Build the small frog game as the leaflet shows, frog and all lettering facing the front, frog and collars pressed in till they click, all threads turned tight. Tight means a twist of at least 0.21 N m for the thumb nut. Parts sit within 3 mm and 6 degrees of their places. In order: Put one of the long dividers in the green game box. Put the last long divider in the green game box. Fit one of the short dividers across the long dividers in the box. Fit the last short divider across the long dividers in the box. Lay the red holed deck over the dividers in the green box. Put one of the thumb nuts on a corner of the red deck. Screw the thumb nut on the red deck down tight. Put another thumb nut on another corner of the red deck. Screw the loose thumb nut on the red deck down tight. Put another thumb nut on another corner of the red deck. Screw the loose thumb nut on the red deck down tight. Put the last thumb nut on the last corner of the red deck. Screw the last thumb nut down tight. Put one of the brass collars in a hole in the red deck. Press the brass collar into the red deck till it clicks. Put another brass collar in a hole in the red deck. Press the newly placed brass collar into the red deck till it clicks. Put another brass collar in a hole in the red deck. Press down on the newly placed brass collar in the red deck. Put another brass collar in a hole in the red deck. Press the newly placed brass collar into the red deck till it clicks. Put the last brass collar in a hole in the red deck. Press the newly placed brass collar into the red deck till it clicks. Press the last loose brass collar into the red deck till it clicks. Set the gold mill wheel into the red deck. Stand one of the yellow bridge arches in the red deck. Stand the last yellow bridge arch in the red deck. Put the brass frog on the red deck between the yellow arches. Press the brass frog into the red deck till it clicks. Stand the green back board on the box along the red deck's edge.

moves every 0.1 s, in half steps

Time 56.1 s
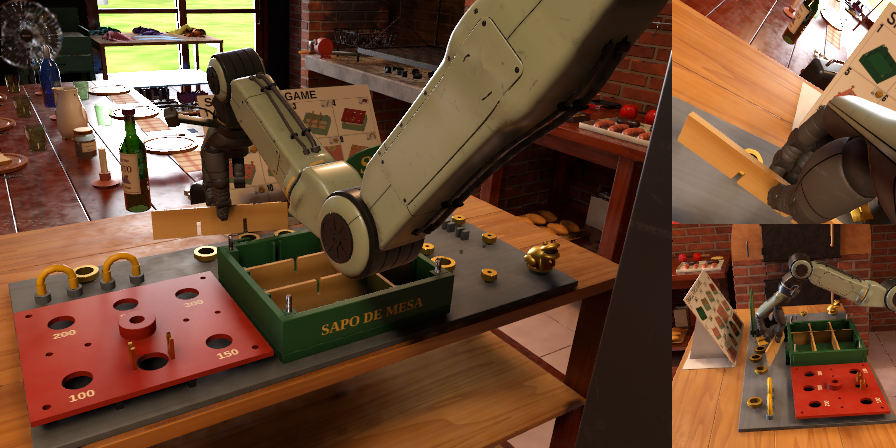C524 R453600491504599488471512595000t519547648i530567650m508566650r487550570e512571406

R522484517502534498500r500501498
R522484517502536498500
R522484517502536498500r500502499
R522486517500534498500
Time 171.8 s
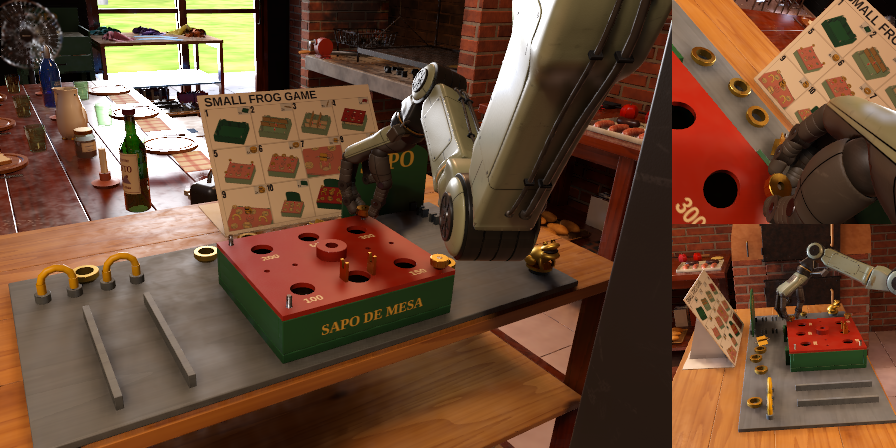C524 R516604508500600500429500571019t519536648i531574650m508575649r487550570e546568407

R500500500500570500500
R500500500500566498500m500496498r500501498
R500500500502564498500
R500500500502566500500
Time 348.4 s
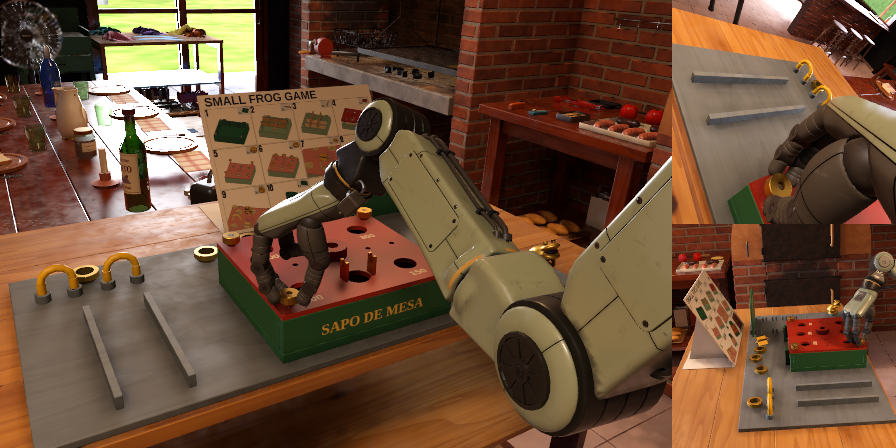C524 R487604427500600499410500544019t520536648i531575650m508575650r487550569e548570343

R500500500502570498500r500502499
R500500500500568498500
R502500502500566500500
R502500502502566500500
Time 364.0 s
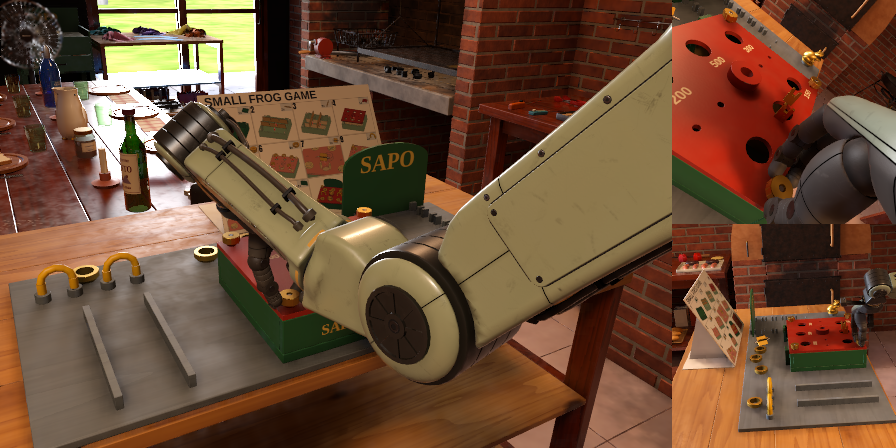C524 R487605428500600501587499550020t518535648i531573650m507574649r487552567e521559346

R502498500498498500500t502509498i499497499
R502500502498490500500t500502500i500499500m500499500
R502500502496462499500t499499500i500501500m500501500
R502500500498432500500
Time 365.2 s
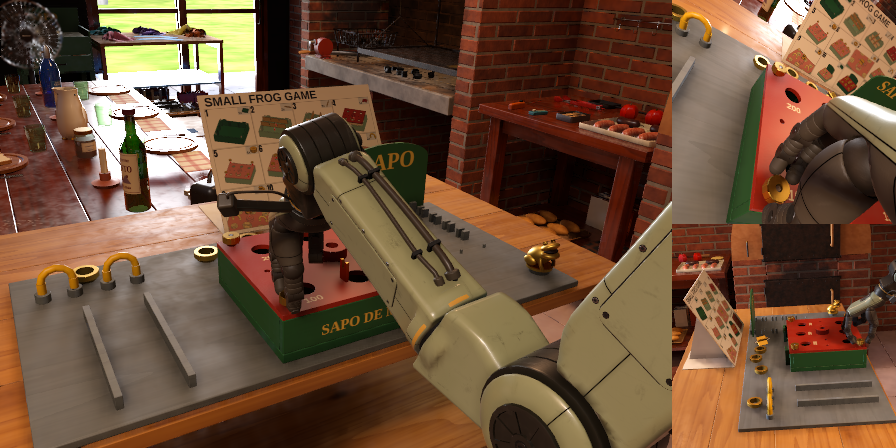C524 R487604428501600500477500597030t518530648i531578650m507579649r487551568e544574332

R500502498500432502500m501502500r500499506
R500502498498434502500i500501500r500499506
R500502500498432502500r500499506
R500502500498432500500r500499505
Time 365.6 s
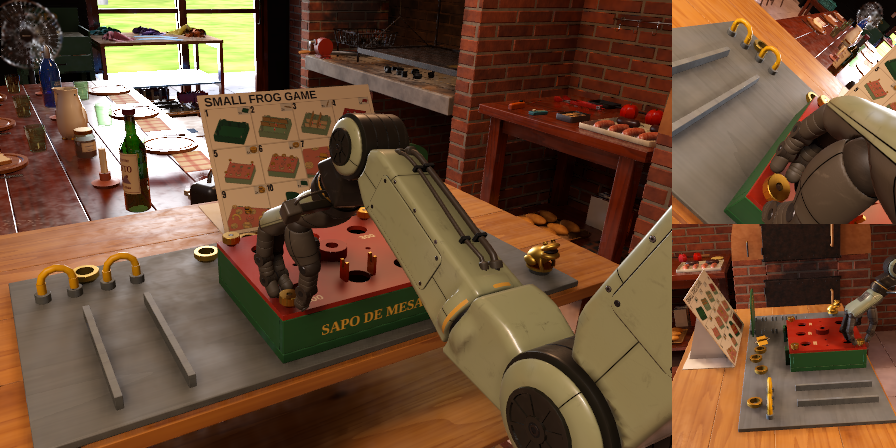C524 R487604428501600501432500573030t519531648i531580650m508581649r487549577e548573335

R500502500498430500500r500499503
R500502498498428502500
R500500500498426502500
R500500500498422502500
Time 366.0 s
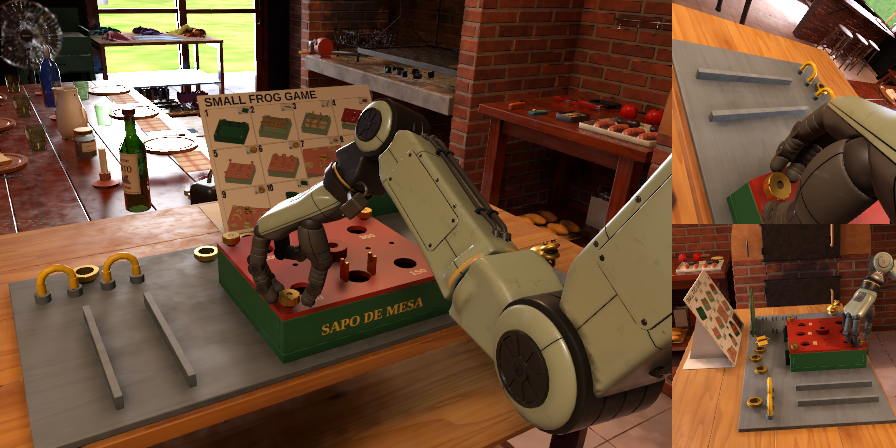C524 R487605428501600501404501527030t519531648i531580650m508581649r487548580e548568346

R500500500498420502500
R500500500498420500500
R498498498498422500500
R498498498496424501500
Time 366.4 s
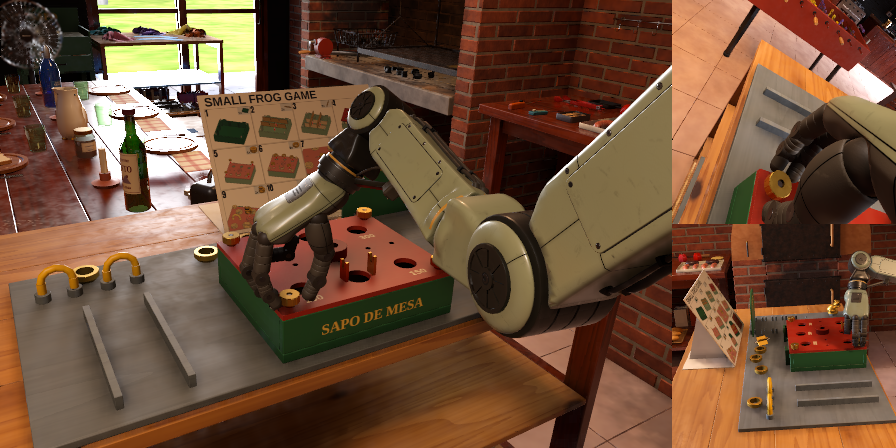C524 R487605428500600501405501468030t519531648i531580650m508581649r487548580e543558361

R500498498496428499500
R500496498498434500500
R500496500500438500500
R500498500500450500500
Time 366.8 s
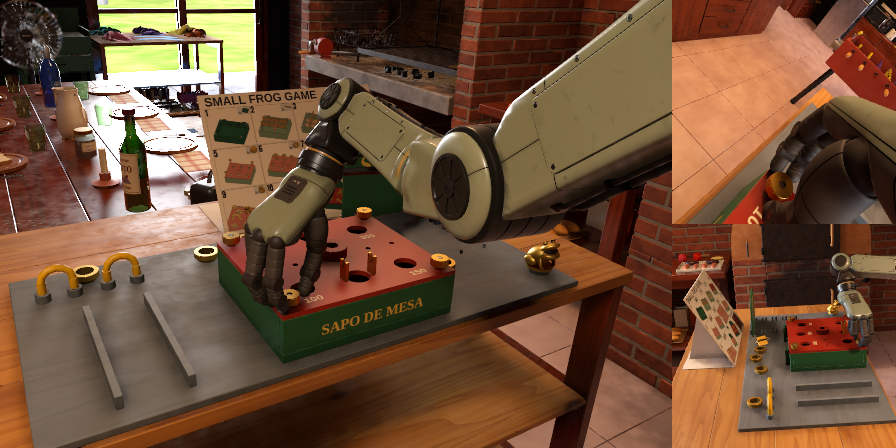C524 R487605428500600501434500425030t519531648i531580650m508581649r487548580e536542374

R498498498498474500500
hold
hold
hold
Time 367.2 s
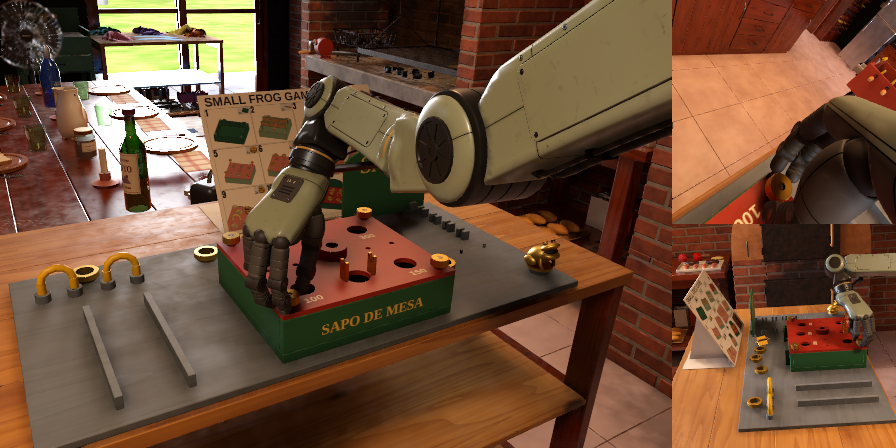C524 R487605428500600500443500418030t519531648i531580650m508581649r487548580e533538377

hold
R500500500500502500500t501502500i500498500m500498500
R500502500500504500500t501504500i500495500m500496500
R500502500500504500500
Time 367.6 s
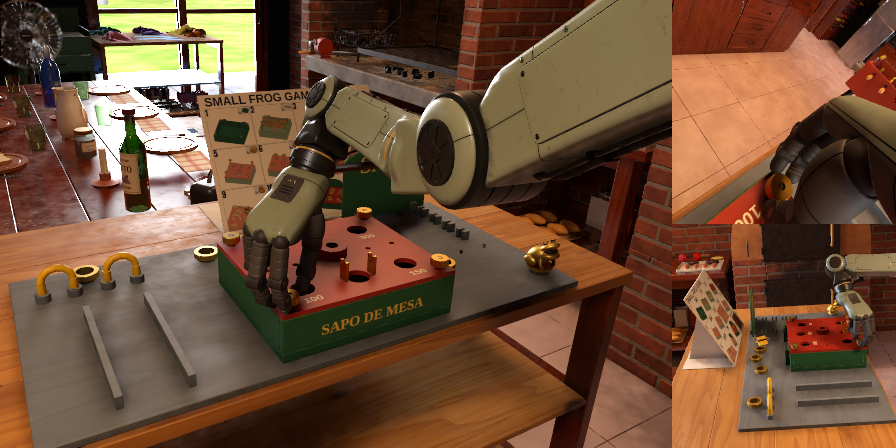C524 R487605428500600500442500419026t519533648i531578650m508579649r487548580e534538377

R502500500500504500500t500503500i500495500m500496500
R502498500500504500500t500498500i500499500m500496500
R500500500500508500500t501500500i500499500m499500500
R500500500500528500500t501505499i499497499m500498499r500500498
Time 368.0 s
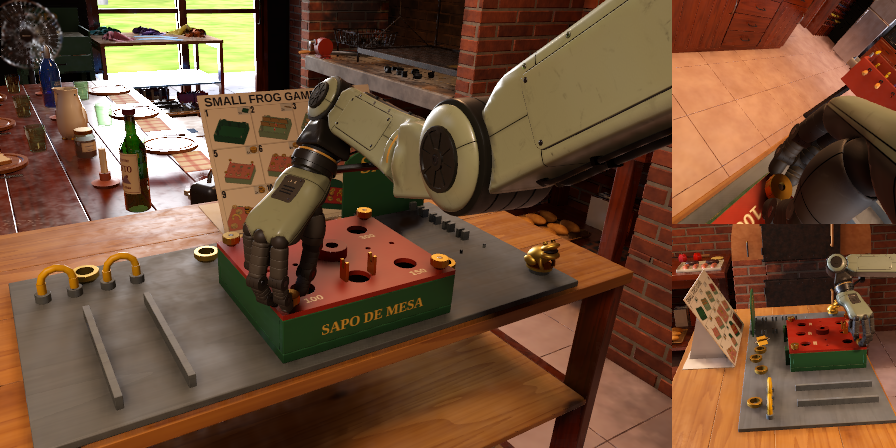C524 R487605427500600500439500420023t519534648i531576650m508577650r487548580e534540376

R502500502500550500500t501511498i499494498m500496498r500500496
R502500500502558500500t501511497i499493498m500495498
R500500500502564500500t501510498i499492498m500494498r500500496
R500500500500572500500r500500497
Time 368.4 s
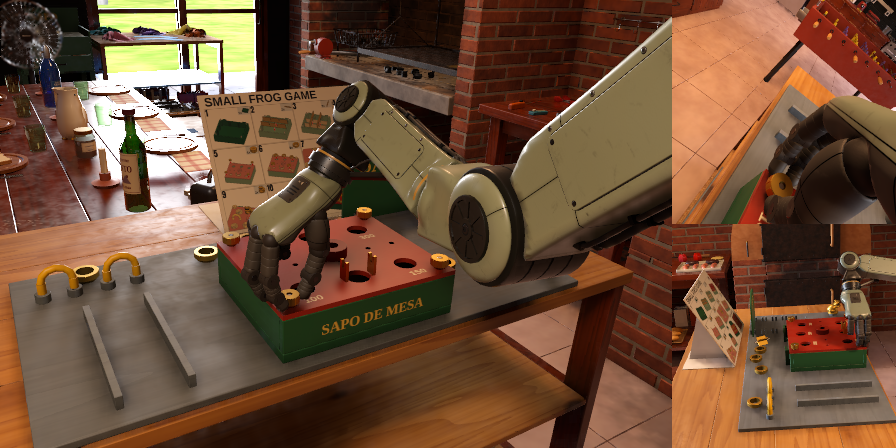C524 R487605428501600500411501454020t519537648i531575650m508576649r487548575e541553366

R500500500500576500500r500500497
R500500502500578500500r500501497
R500500502502578500500t502510497m499495498r500501497
R500500502502576500500
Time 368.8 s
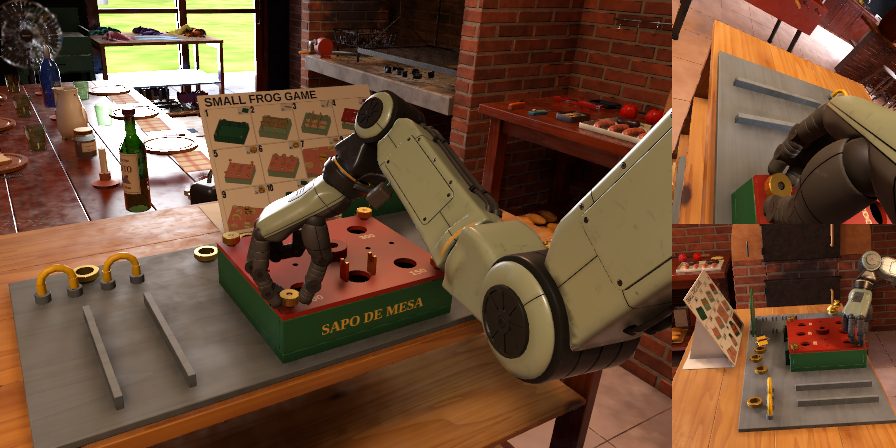C524 R487605427501600500401501512019t520537648i532575650m508575649r487549571e547566350

R500500500502574502500r500501497
R500500502502572500500
R500500502500570500500
R500500502500568500500m500497499r500502499
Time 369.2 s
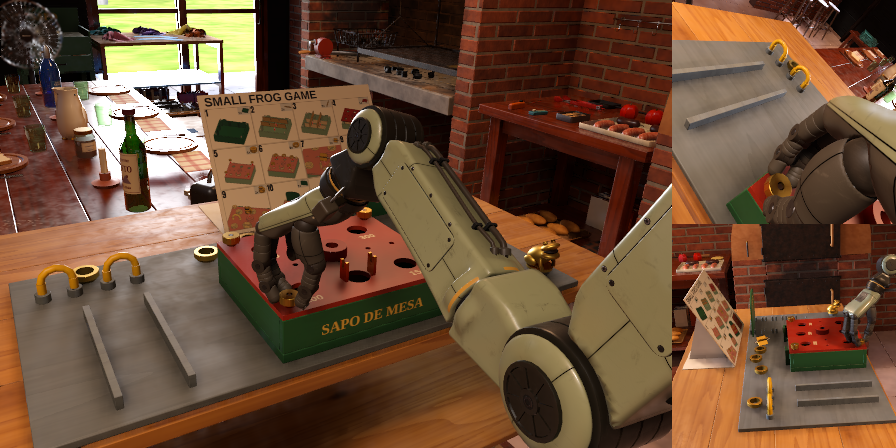C524 R487605427500600499423500563019t520536648i531574650m508574649r487550568e548572338

R500500502502566500500
R500500502502564498500
R500500502500564498500
R500500502500566500500
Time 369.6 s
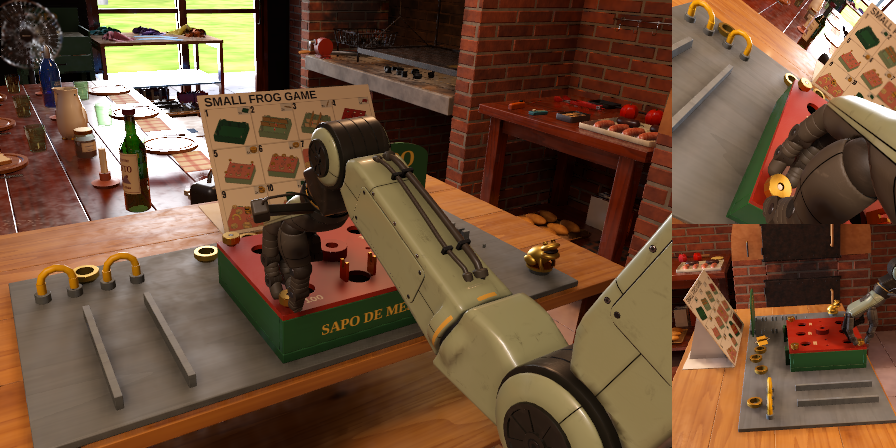C524 R487605427500600500463500593019t520536648i531574650m508574649r487552568e546574332

R502500502500568500500
R502500502500568498500
R500500502500568498500
R500500502498572498500
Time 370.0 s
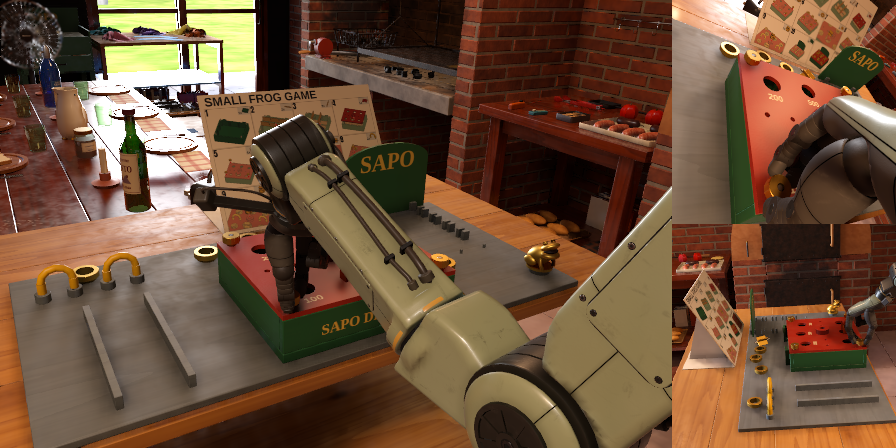C524 R487605427499600501514499599019t519535648i531573650m508574649r487552568e539572332

R502500502498576498500t502513497
R502500502498578498500
R502500502498580498500
R502500502498582498500
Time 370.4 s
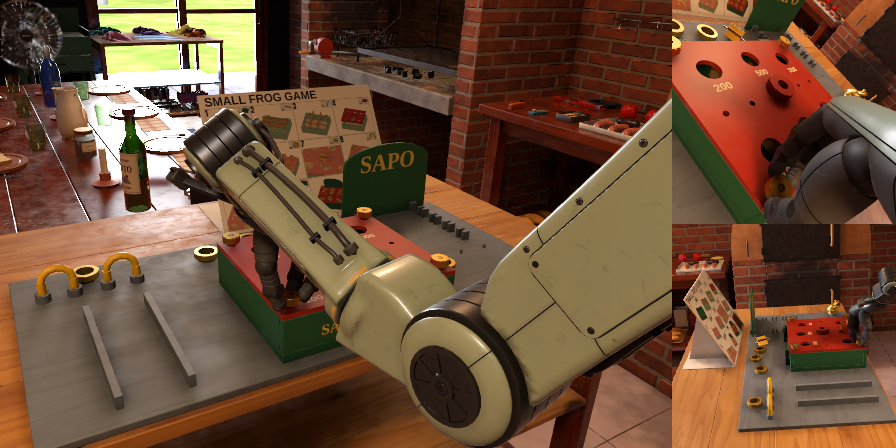C524 R487605427499600501568500574019t518535648i531573650m508574649r487552568e528565340

R502500502498566498500
R502498500498532498500
Rt505513497i499496499
hold
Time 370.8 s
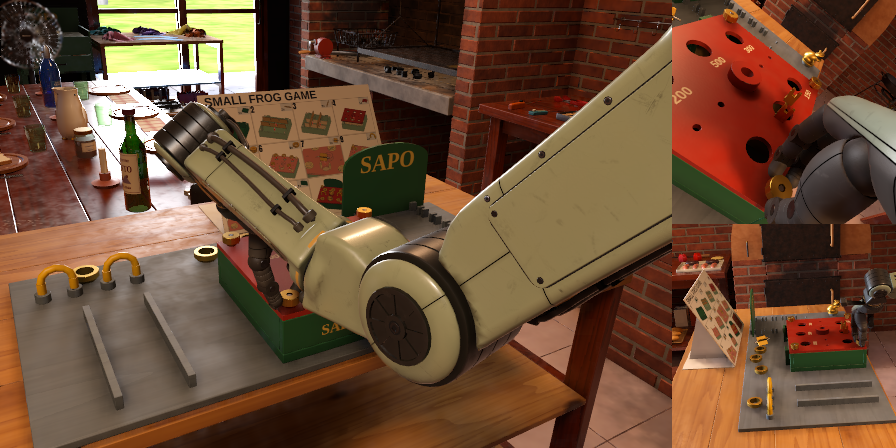C524 R487605428500600502586499550019t518535648i531573650m508574649r487552568e522559346

R504500501496500499500
hold
hold
R502500502498498500500t502507499i499497499m500499500
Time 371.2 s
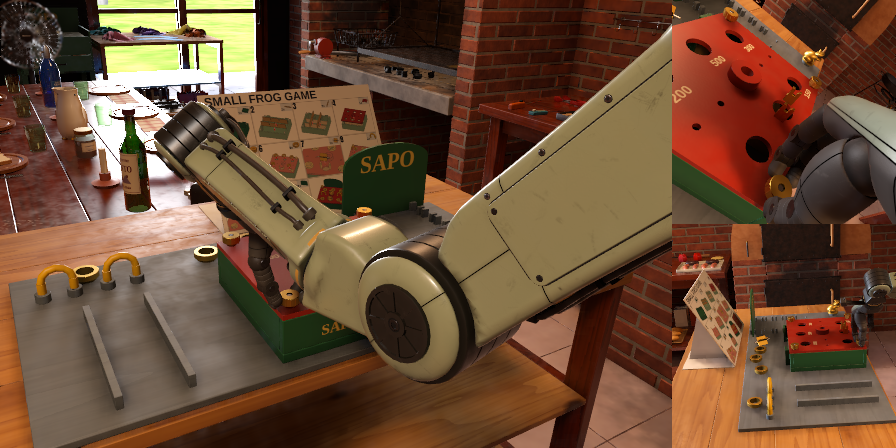C524 R487605427500600501586500550019t519535648i531573650m508574649r487552568e521559346

R502500502498492500500t500501500i500499500m500499500
R502500500498462500500t500499500i500501500m500501500
R502502500498432500500
R502502498500420500500t500500499i500502500m500501500
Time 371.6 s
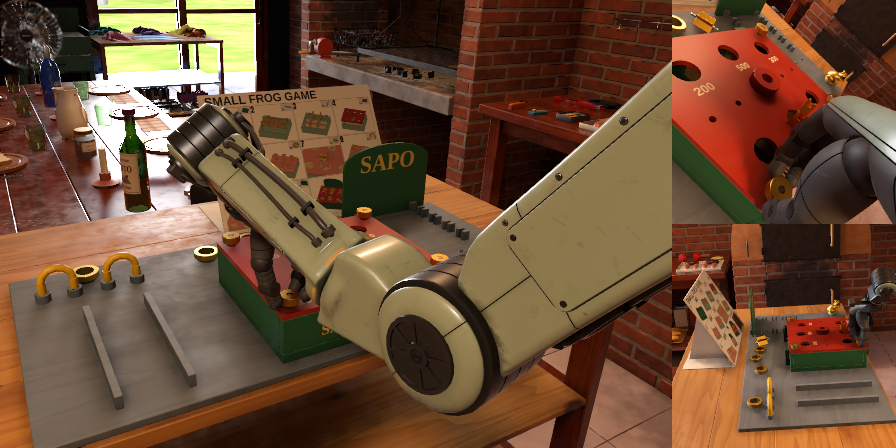C524 R487604428500600500569500572023t519532649i531574650m508575649r487552568e527564341

R502502496500420500500i500502500m500502500
R504502499498420500500t499498500i500504500m500504500
R502502500498424500500m500503500
R500504500500426500500t500498500
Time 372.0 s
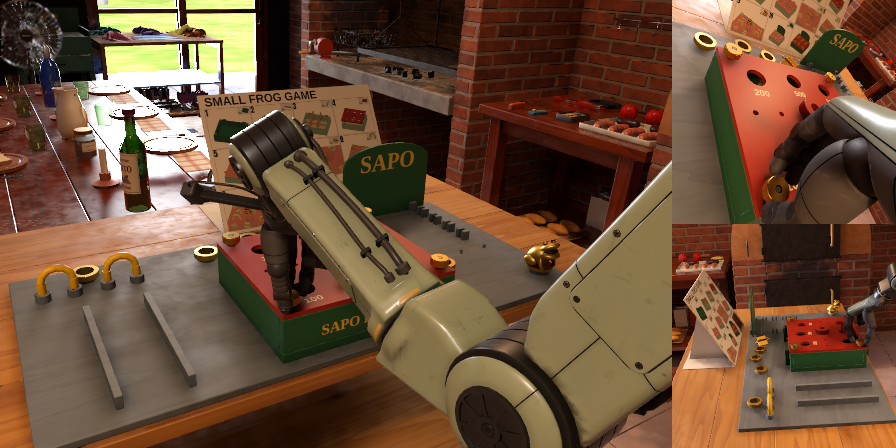C524 R487604428501600500517500599028t519531649i531578650m508578649r487552568e538572333

R500504498500428502500t501500500i500502500m500501500r500499502
R500502498500430502500t501501500i500502500m500501500r500498506
R500502498498432502500i500502500m500502500r500497508
R500502498498434502500t500501500r500498508
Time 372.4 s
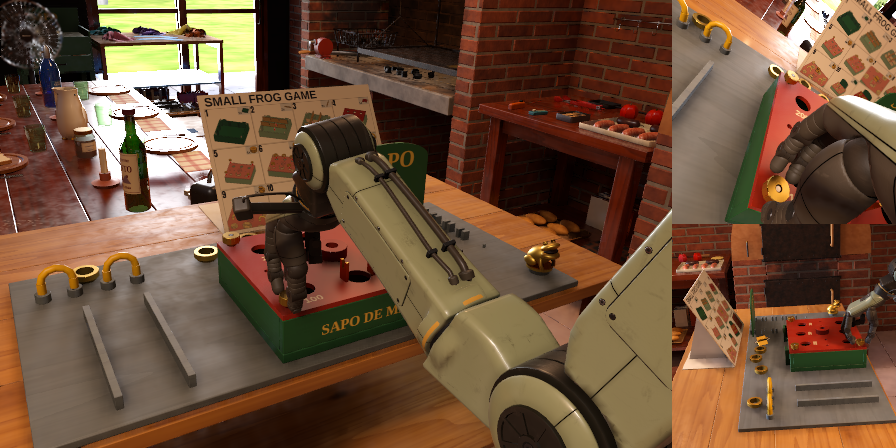C524 R487604428501600501464500593030t519531649i531580650m508580649r487550573e545574332

R500504498498434502500m500501501r500499505
R500504500498432500500r500500503
R500502500498432500500
R500500500498430502500r500500501
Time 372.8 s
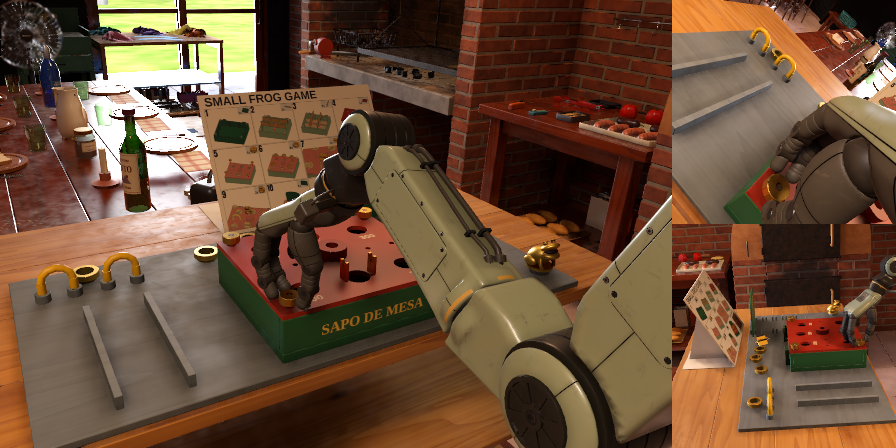C524 R487605428501600501423500564030t519531649i531581650m508581650r487549579e548572338

R500502498498428502500
R500500500498426502500
R500500500498424502500
R500500500498420500500
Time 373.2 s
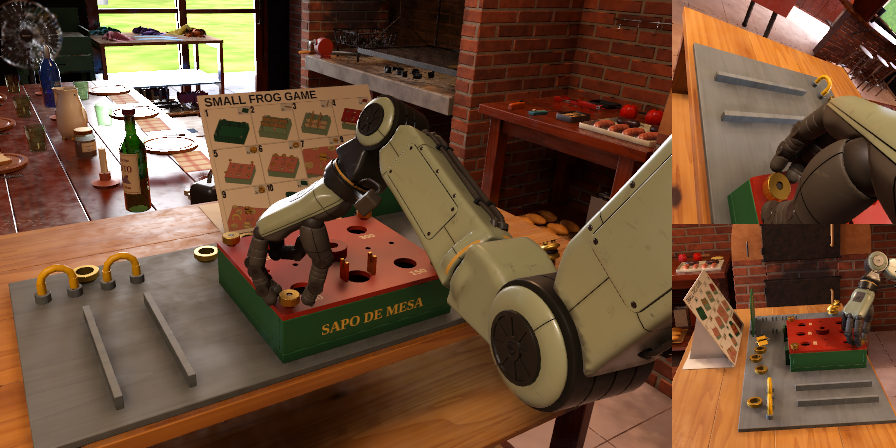C524 R487605428500600501401500513030t519531649i531581650m508581650r487549579e547566350

R500500498498420500500
R500498498496422499500
R500498498496422499500
R500498500498428502500
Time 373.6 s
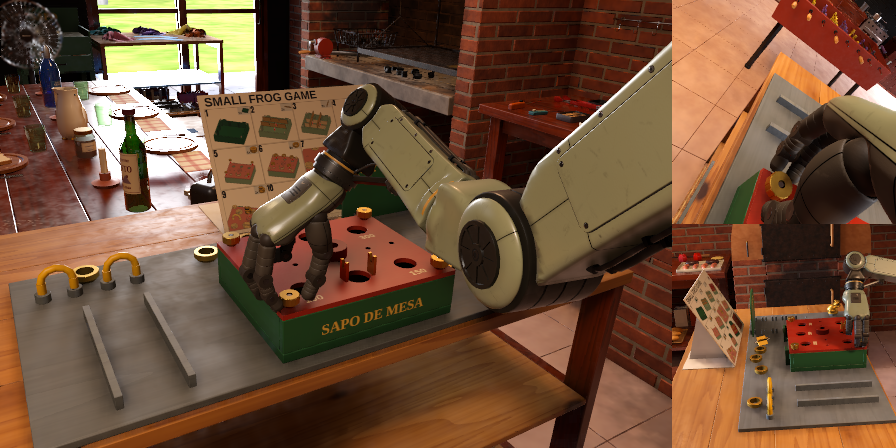C524 R487605428500600501411501454030t519531649i531581650m508581650r487549579e541554365

R500498500498436500500
R500498498498438500500
R498496498498448500500
R498496498498474498500
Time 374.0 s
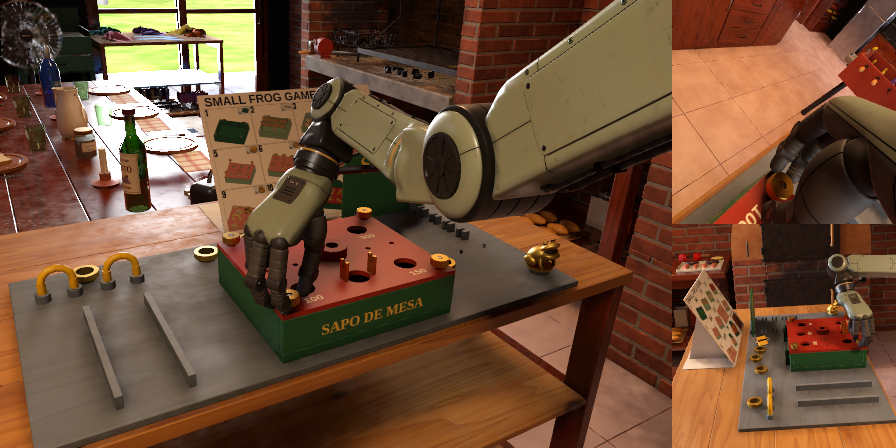C524 R487605428500600500438500422030t519531649i531581650m508581650r487549579e534539376

R500498498500494498500
R502498498500500500500
R502498500
hold
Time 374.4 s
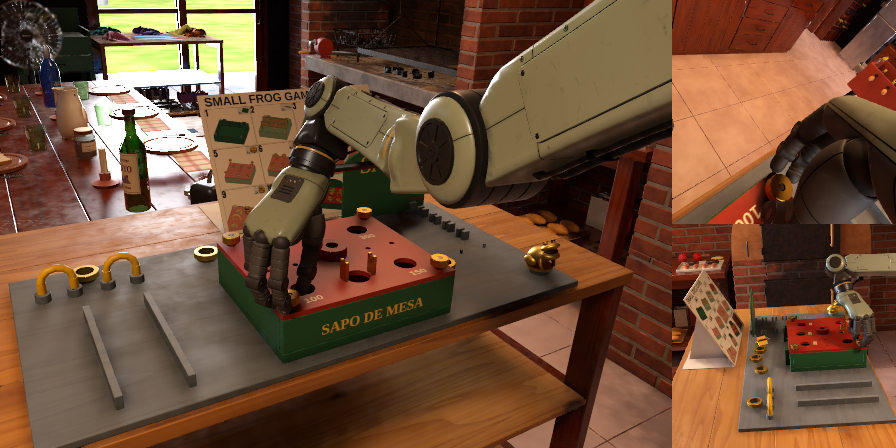C524 R487604427500600500443500418030t519531649i531581650m508581650r487549579e533538377

hold
R500502500500502500500t500503500i500497500m501497500
R500502500500504500500t500505500i500495500m501495500
R500500500500504500500i500495500m500494500
